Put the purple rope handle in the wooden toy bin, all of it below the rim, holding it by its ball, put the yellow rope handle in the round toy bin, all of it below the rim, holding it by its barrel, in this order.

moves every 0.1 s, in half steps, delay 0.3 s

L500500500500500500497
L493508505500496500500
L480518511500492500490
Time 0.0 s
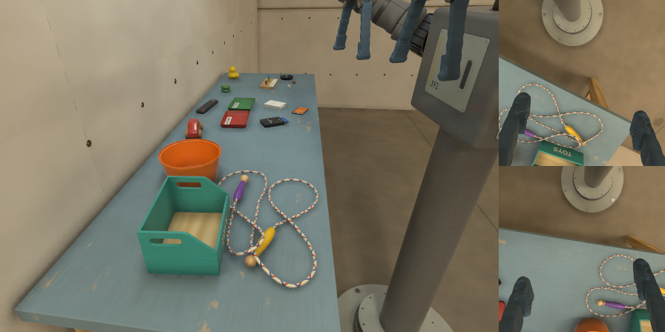C530 R568542463500600500518500402124e569497544 L579537393500600500518500402124e582506317

L461536524501484498500
L443550534501478498482
L428566541501472498500
L417576547503468499491
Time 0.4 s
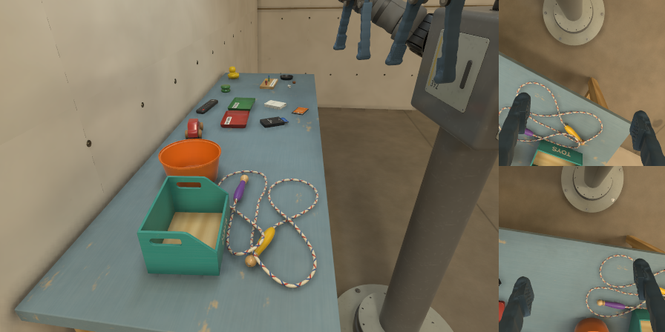C530 R568542463500600500518500402124e569497544 L577539394500600500521500402120e581507317

L410580552503464499500
L409582553503462499492
L408584555502462501500e451560545
L409584553502462501492
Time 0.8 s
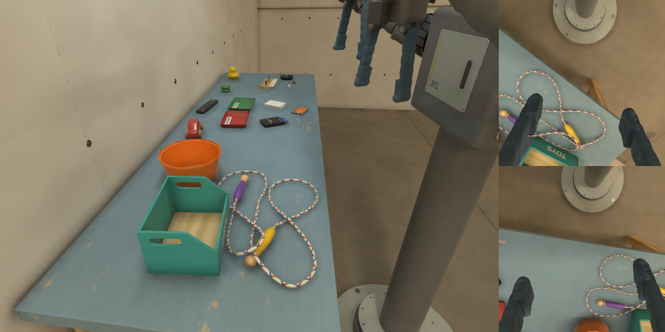C530 R568542463500600500518500402124e569497544 L564551402502600501538500407097e573513322

L407584552503462502500
L406584554503464502491
L406584554503464502500
L406584554503462499492
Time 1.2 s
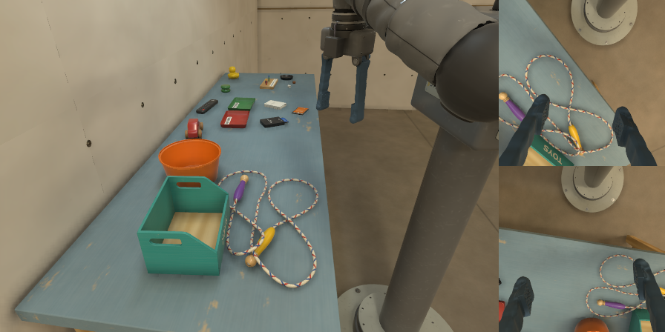C530 R568542463500600500518500402124e569497544 L550563410503600502556500417081e564523331

L407584552503462499500e469560561
L407584552502462501492e472562565
L409584553503462502500
L408584555503462502494
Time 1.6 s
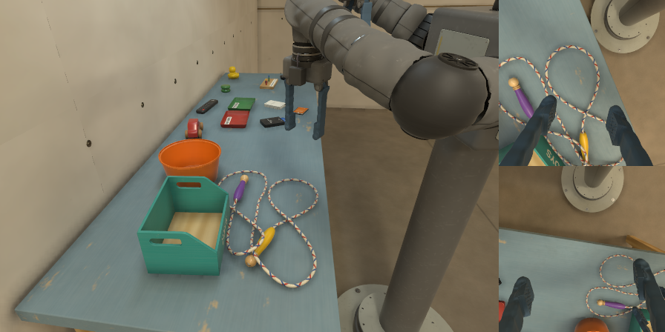C530 R568542463500600500518500402124e569497544 L531580421503600504575500434064e558532340

L409584553503462502500
L411586554502464501500
L416584553502464501500
L423580548502468501500
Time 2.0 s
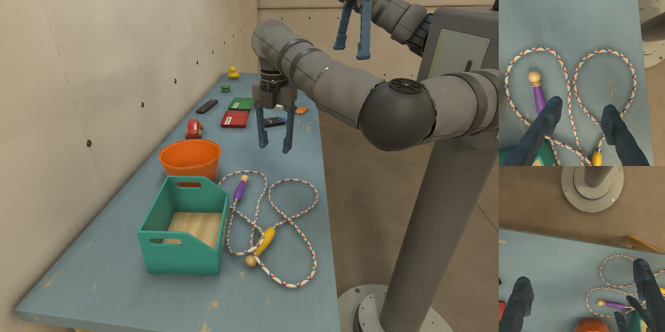C530 R568542463500600500518500402124e569497544 L515595430503600506588500453050e553542353

L437566540501472503500
L452550530502480504500
L470530520502486504500
hold
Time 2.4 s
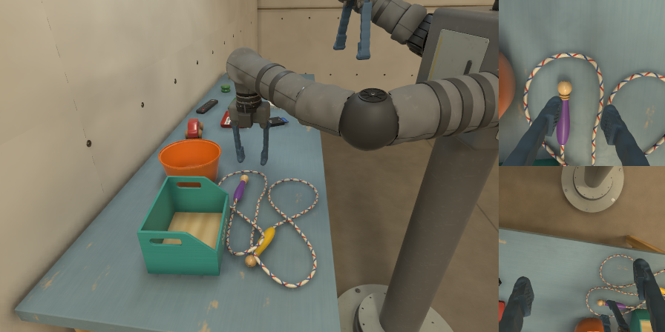C530 R568542463500600500518500402124e569497544 L500610439503600507596498473050e550550368

hold
hold
hold
L499516502500500500492
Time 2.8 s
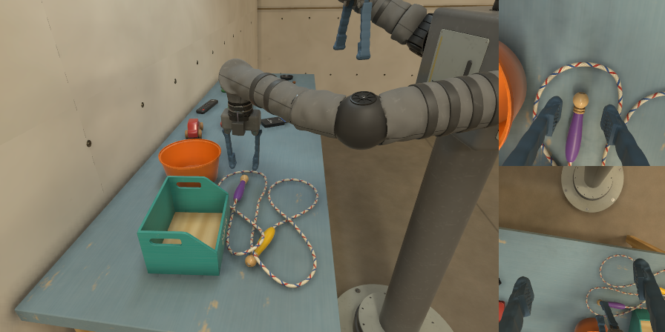C530 R568542463500600500518500402124e569497544 L496615443502600508598500481050e550554375

L500532504e504524509
L501546505e506532513
L501550505
L501548505
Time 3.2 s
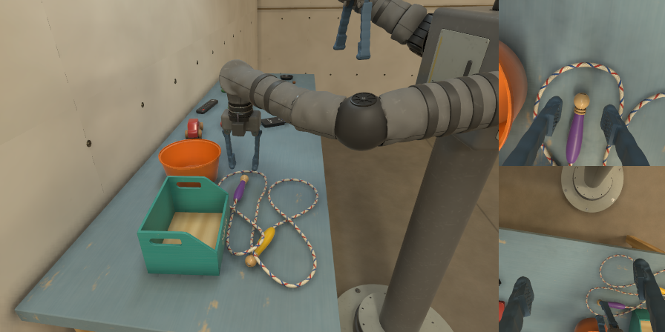C530 R568542463500600500518500402124e569497544 L495616443501600508598500481050e550554375

L500540504
L501526503
hold
hold
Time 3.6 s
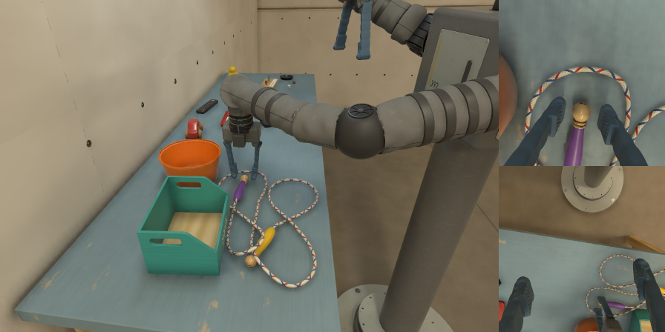C530 R568542463500600500518500402124e569497544 L496625444502600508598500481042e551560377

L500500500500500500460
L500500500500500500460
L500500500500500500460
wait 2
L500500500500500500471
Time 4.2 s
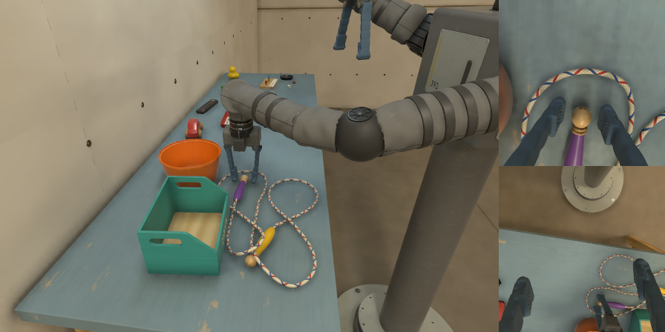C530 R568542463500600500518500402124e569497544 L496628444502600508598500481042e552561378

hold
hold
L503490511505500499500
L504480525511500497500
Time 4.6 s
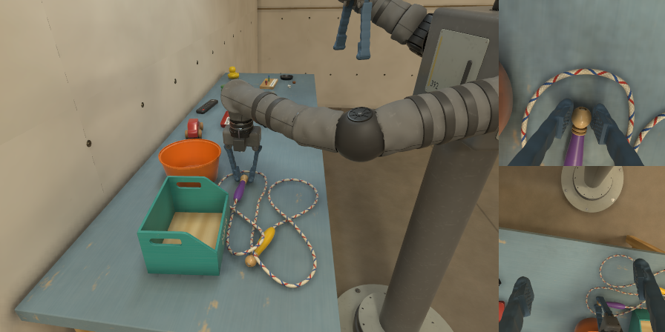C530 R568542463500600500518500402124e569497544 L496628444501600508598500481023e552561378

L509466544521500496500
L511456557526500494500
L513446565531500495500
L509440561531500495500
L494432526524496498500
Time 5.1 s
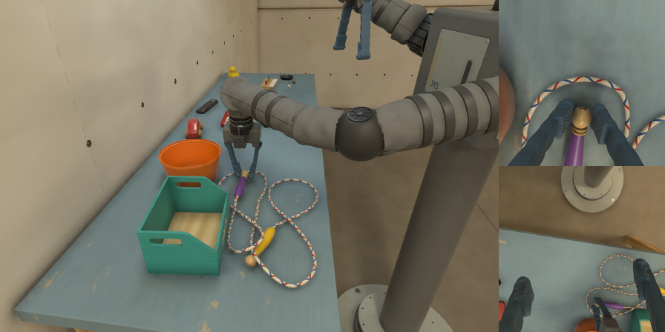C530 R568542463500600500518500402124e569497544 L496626447503599512598500481023e551561378

L477424484512490503500e496478475
L460422445499488506500e492462465
L453426422492486507500
L448432410486486508500
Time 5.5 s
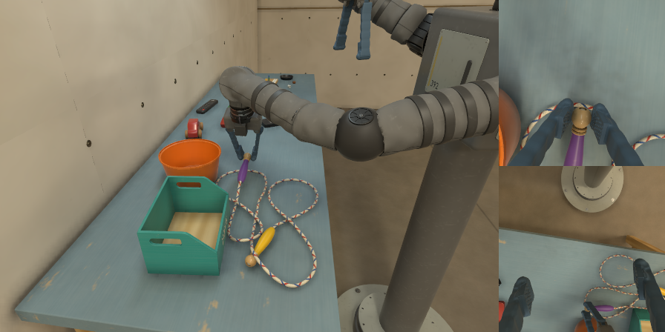C530 R568542463500600500518500402124e569497544 L498616458506595529598500481023e551561377

L446440402484484507500
L444450398484484507500
L441460394483484509500
L441472391483486509500
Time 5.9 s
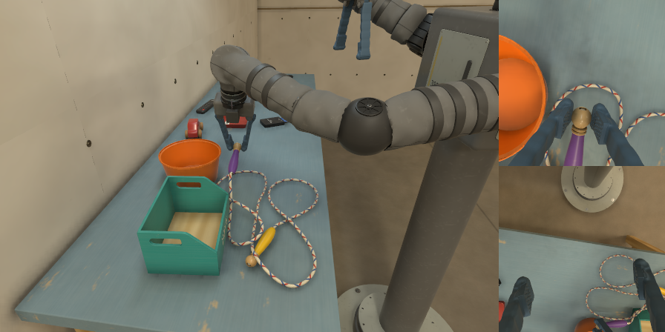C530 R568542463500600500518500402124e569497544 L490601446499596529599504490023e550553370

L439482390483486509500e501472478
L437492389483486509500e503482483
L439500390485484510500
L444504398486486508500
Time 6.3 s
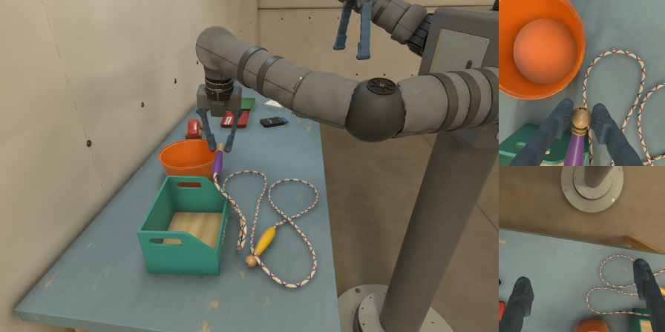C530 R568542463500600500518500402124e569497544 L480593427492598519600508499023e550544365

L452506412487488506500
L463506432490490506500
L474504450493494505500
L484502472495496504500
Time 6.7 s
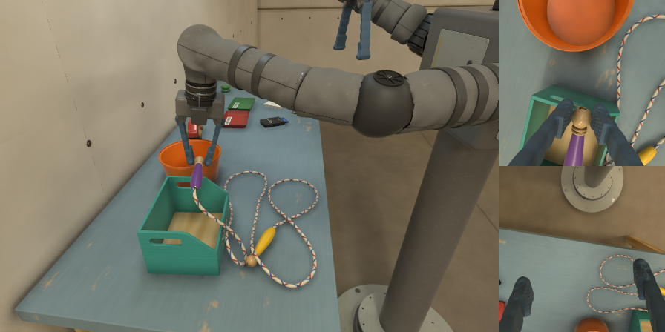C530 R568542463500600500518500402124e569497544 L470593410486598511599513506023e550541362

L494500487
hold
hold
L500500500
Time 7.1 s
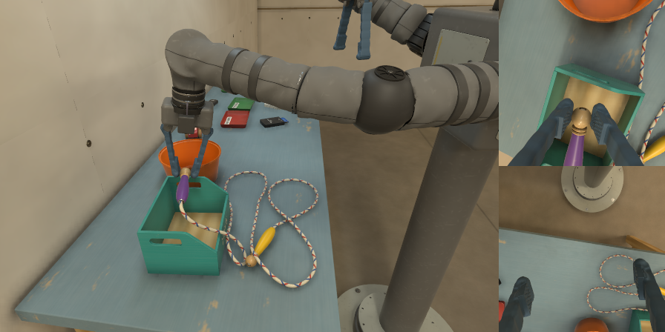C530 R568542463500600500518500402124e569497544 L463593398483598505598516510023e550540362

L500502500
L500516500
L500536500
L500564500
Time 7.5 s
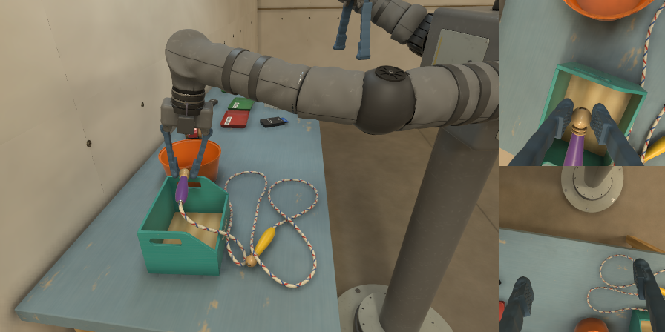C530 R568542463500600500518500402124e569497544 L463593397482598504598517511023e550540362

L499588502
L499602502
L501606503
L502592501
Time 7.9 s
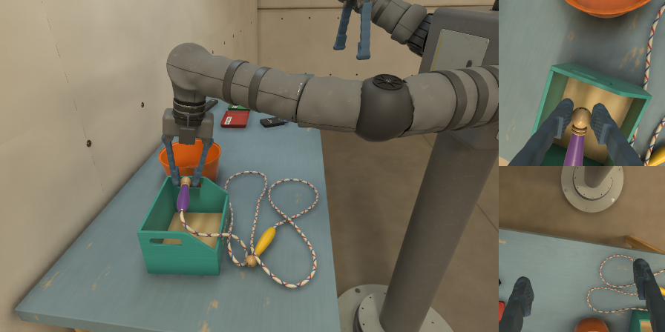C530 R568542463500600500518500402124e569497544 L463599397483598504598517511023e551543362

L502574501
L500554500
L500540500500500500519
L500524500
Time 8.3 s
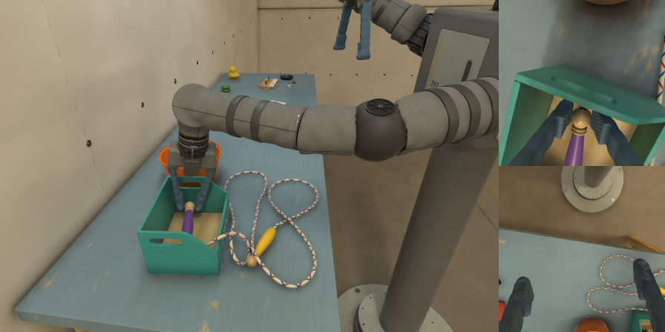C530 R568542463500600500518500402124e569497544 L463619398483598504598517511023e551553363

L500512500
hold
hold
hold
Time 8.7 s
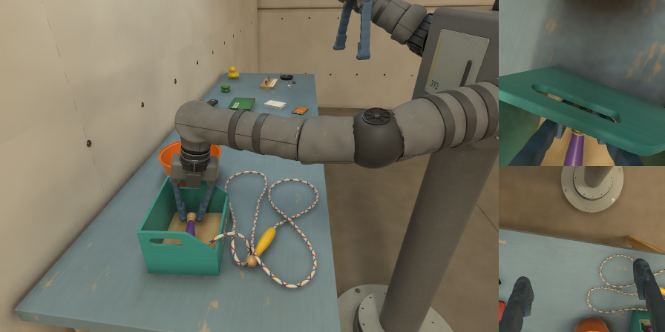C530 R568542463500600500518500402124e569497544 L463625398483598504598517511023e552557364

hold
hold
hold
hold
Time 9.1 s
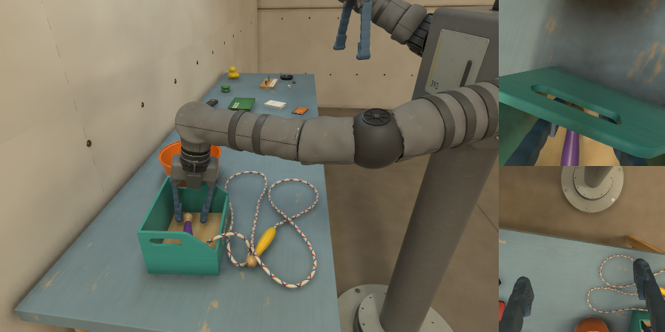C530 R568542463500600500518500402124e569497544 L463626398483598504598517511042e552557364

hold
L500482500e500498496
L503460499e500488488
L504430500e498472480
L507406500500502500503
L511386497503506499500
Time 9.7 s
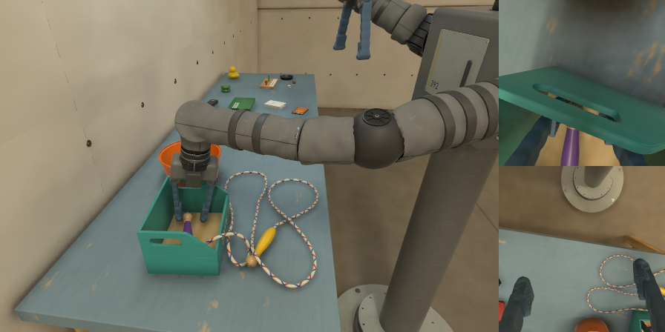C530 R568542463500600500518500402124e569497544 L463625398483598504598517511042e552557364

L518378492506510494508
L537394480512520491500
L558420464517528487500
L581460445522534485500
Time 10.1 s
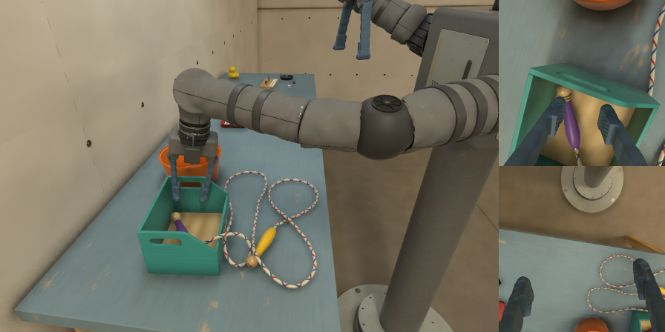C530 R568542463500600500518500402124e569497544 L465607397482598505598517509042e552550360

L593492431523536484500
L603520426523536484500e557534390
L606536425523536484500
L604550436523538484500
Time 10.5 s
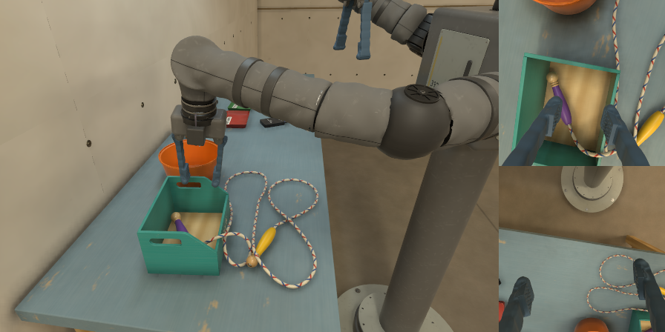C530 R568542463500600500518500402124e569497544 L475594390491598517599510494050e555543347

L599562449523538484500
L586572471522536483500
L573578487521532484500
L551568500516524488500
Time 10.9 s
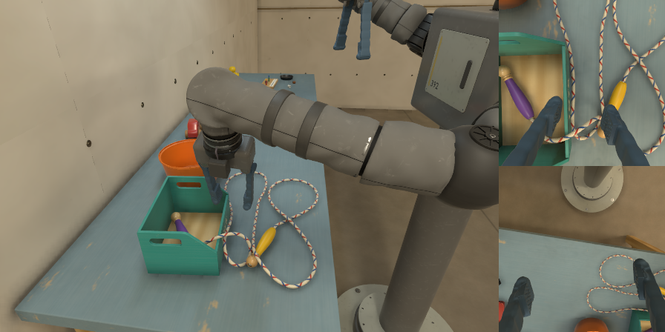C530 R568542463500600500518500402124e569497544 L493600378505595531596504472050e565549328

L535552504511516493500
L519530504505510496500
hold
hold
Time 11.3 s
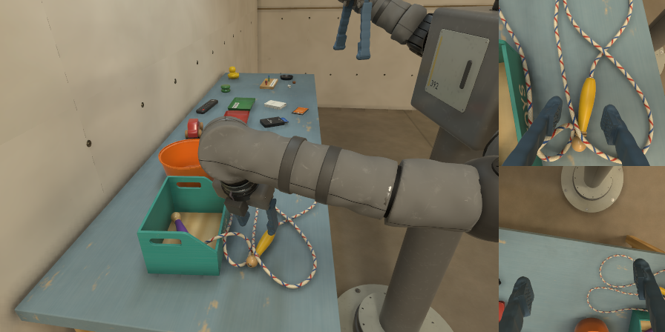C530 R568543463500600500518500402124e569497544 L505612375518590539590501457050e572556322

hold
hold
L506514510500498500486
L511528518
L515542522
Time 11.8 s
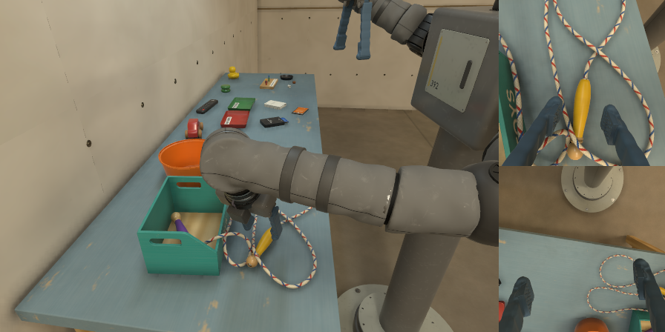C530 R568542463500600500518500402124e569497544 L507615376521589540588500453050e572558322

L514544524
L513544521
L510538519
L506524510
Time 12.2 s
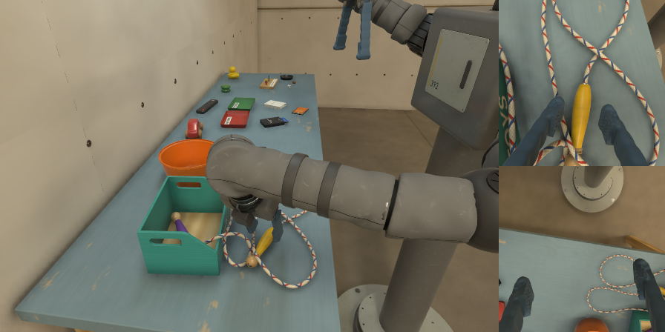C530 R568542463500600500518500402124e569497544 L509620379521589540588500453037e573560322

hold
L502502501
L500502500500498500464
hold
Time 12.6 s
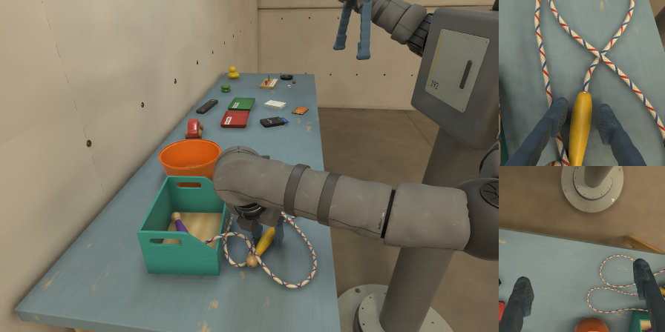C530 R568542463500600500518500402124e569497544 L510626382521589540589500453036e573564323

L500500500
hold
hold
hold
hold
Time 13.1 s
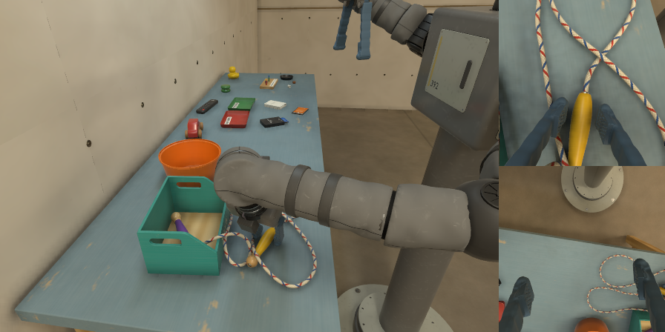C530 R568542463500600500518500402124e569497544 L510627382521589540589500454036e574564322

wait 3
L501494505502494501500
L504488514502488501500
L508478523503478502500e521518484
L509470533504470500500
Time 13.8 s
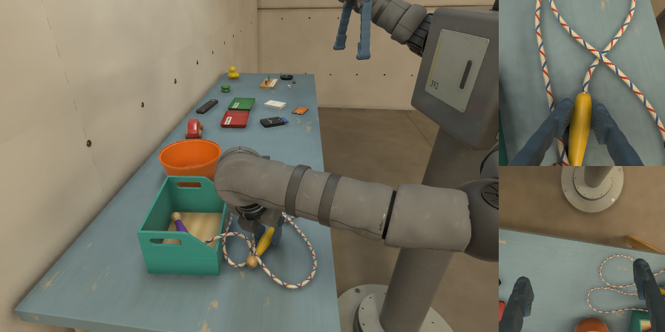C530 R568542463500600500518500402124e569497544 L511626382521589540589500454023e574564322

L506464541506462501500
L500458548506456501500
L489450558507454504500
L475446567507456504500
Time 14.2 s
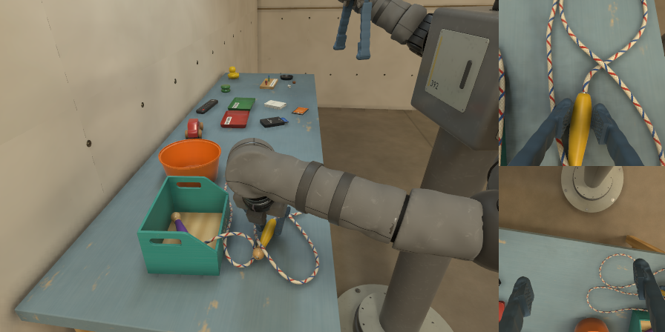C530 R568542463500600500518500402124e569497544 L512623386515589544594501465023e577567320

L454438575507458504500
L437434581506458501500
L425430586505460503500
L421434588505460503500
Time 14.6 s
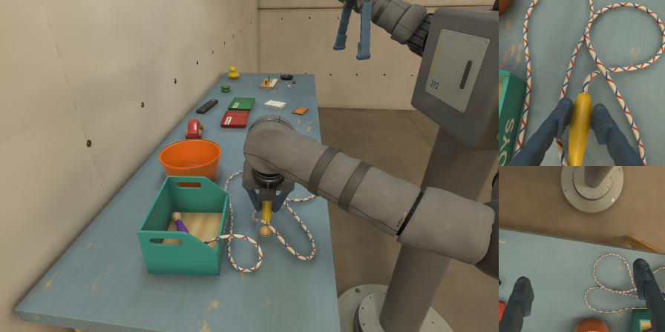C530 R568542463500600500518500402124e569497544 L509614397499587549600504495023e579569319

L418442589504460505500
L414448591506462506500e445494583
L410458591506462506500e446494593
L407468592505462503500
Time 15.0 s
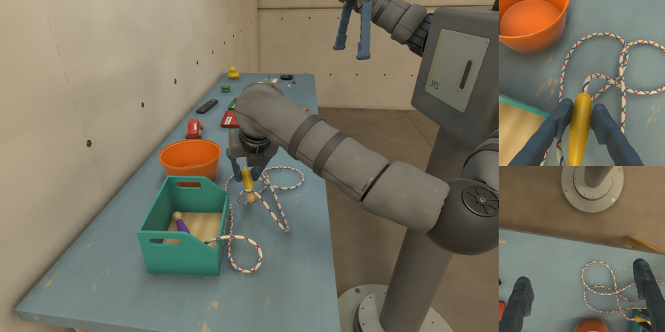C530 R568542463500600500518500402124e569497544 L496602412486585550598505520023e570568328

L405480593504462505500
L402490593504464505500
L400498592504466505500
L401504591504468505500
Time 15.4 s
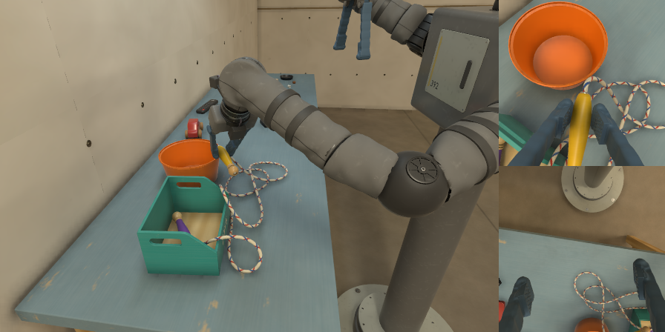C530 R568542463500600500518500402124e569497544 L480595429473584548591505542023e560566345

L410508584502470504500
L419508576501472505500e482462614
L435506557501476505500
L452504539501482505500
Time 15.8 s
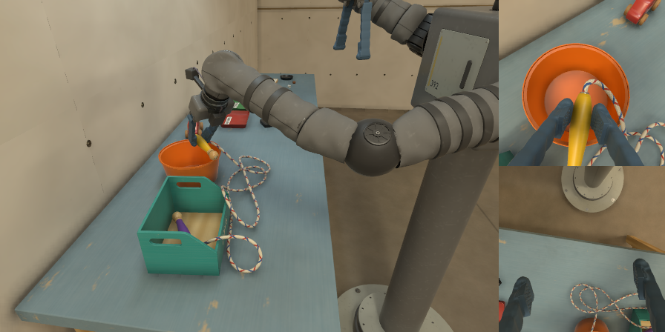C530 R568542463500600500518500402124e569497544 L462594445463582544580504559023e553562366

L472502521
hold
hold
hold
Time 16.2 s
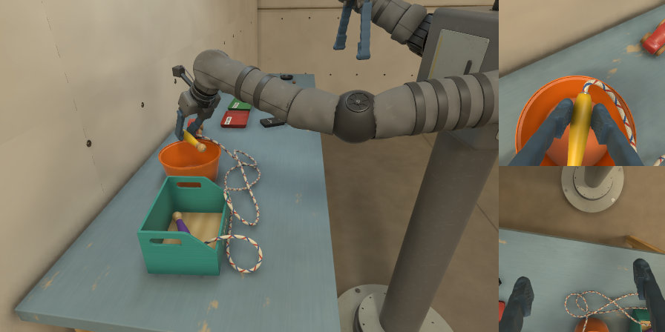C530 R568542463500600500517500402124e569497544 L452595455456581539572505570023e550556385

hold
L500516500
L500532500
L500556500
L500572500
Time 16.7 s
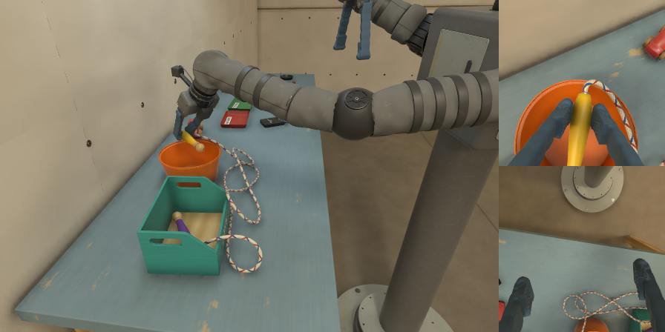C530 R568542463500600500518500402124e569497544 L451595456455580539571506570023e550555387

L503584499
L502584501
L500574500
L500560500
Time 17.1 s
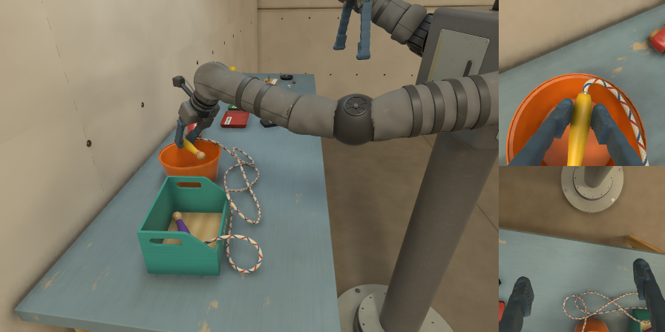C530 R568542463500600500517500402124e569497544 L451603456455580539571505570023e551559388

L500544500
L501534498498500499519
L500520500
hold
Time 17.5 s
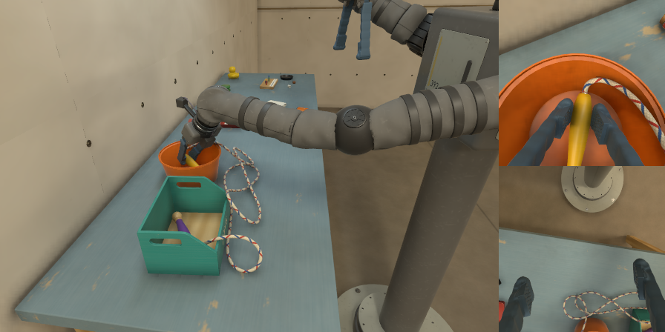C530 R568543463500600500518500402124e569497544 L451616456455580539571505570023e553565390

L500502500
hold
hold
L500500500
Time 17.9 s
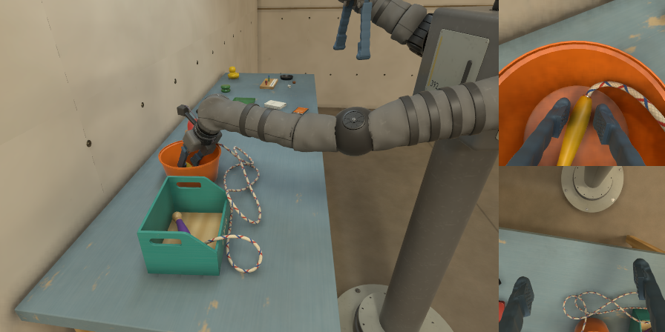C530 R568542463500600500518500402124e569497544 L451621456456581539571505570041e554566391

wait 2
L504482498
L506464494
L510434490
L515414486500500500506e491486451
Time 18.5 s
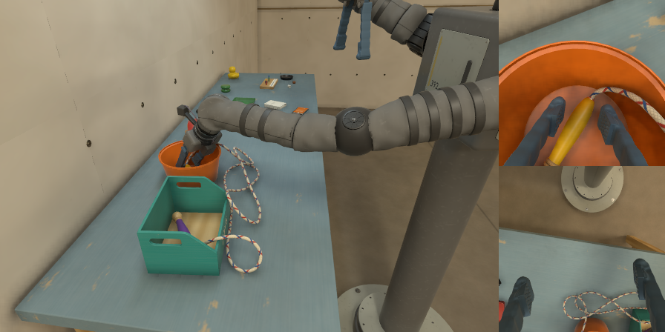C530 R568542463500600500518500402124e569497544 L451622456456581539571506570042e554566391

L524394482e491476439
L536388477501500498540e490462425
L558396471e494464406
L580412466501500498540
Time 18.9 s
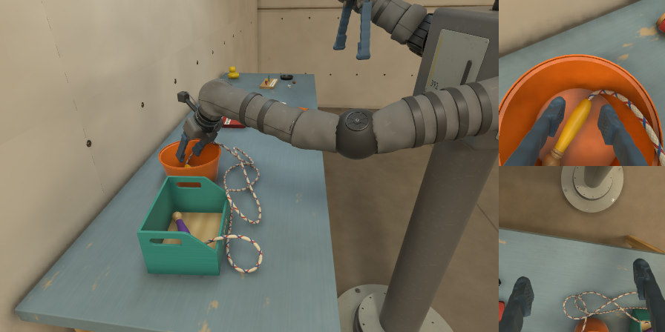C530 R568542463500600500518500402124e569497544 L453609454455581539571506570042e552564385

L591432463501502498529
L587446465501502498526
L571460474
L549472483
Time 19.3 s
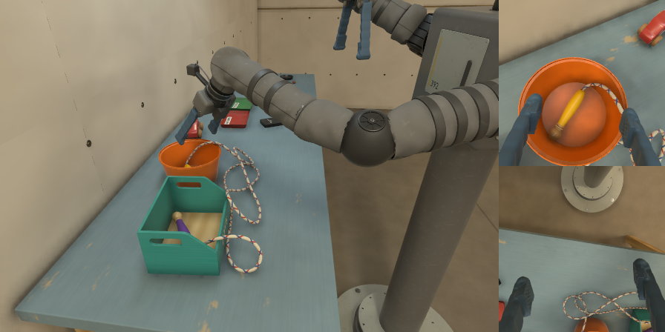C530 R568542463500600500518500402124e569497544 L464591449454580539570506571105e552559369

L528486491
L512494495499500497500
hold
L500500500
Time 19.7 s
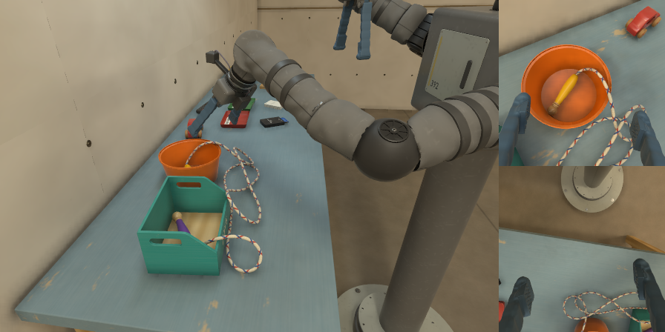C530 R568542463500600500518500402124e569497544 L475584444454580539571506570124e554558356

hold
hold
hold
hold
